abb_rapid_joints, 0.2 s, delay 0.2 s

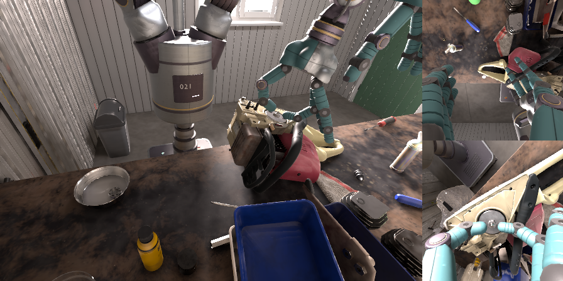R joints -42 63 -6 77 -21 67 4, 616 203 191, -5 -27 -96, 66 71 -23, 26, tips 0 -29 208, 37 157 213, 0 26 210, -37 164 206. L joints 1 30 -15 80 -13 67 81, 727 424 364, 0 0 -100, 0 -100 0, 202, tips 0 119 232, 37 -117 234, 0 -117 235, -37 -117 235. Torso joints 226. Camera 1110 -194 533, -75 26 -61, 30 95 4
T_ROB_R: MoveAbsJ [-42.2,62.9,-6.2,77.1,-21.5,67.0,3.9], vmax, fine, tool0;
T_ROB_R: g_MoveTo 26.0;
T_ROB_R: Set_thumb [0.0,-28.8,207.8];
T_ROB_R: Set_index [36.8,156.7,213.2];
T_ROB_R: Set_middle [0.0,25.6,210.4];
T_ROB_R: Set_ring [-36.8,164.2,206.4];
T_ROB_L: MoveAbsJ [0.8,30.0,-15.0,79.8,-13.1,66.6,81.2], vmax, fine, tool0;
T_ROB_L: g_MoveTo 201.7;
T_ROB_L: Set_thumb [0.0,119.1,231.7];
T_ROB_L: Set_index [36.8,-116.9,234.5];
T_ROB_L: Set_middle [0.0,-116.9,234.5];
T_ROB_L: Set_ring [-36.8,-116.9,234.5];
Set_torso [225.7];

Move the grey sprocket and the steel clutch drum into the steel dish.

T_ROB_R: MoveAbsJ [-42.1,62.9,-6.2,77.4,-21.6,66.6,3.9], vmax, fine, tool0;
T_ROB_R: g_MoveTo 25.0;
T_ROB_R: Set_thumb [0.0,-27.2,207.8];
T_ROB_R: Set_index [36.9,161.3,209.3];
T_ROB_R: Set_middle [0.0,24.2,210.4];
T_ROB_R: Set_ring [-36.9,164.7,206.2];
T_ROB_L: Set_thumb [0.0,119.6,231.7];
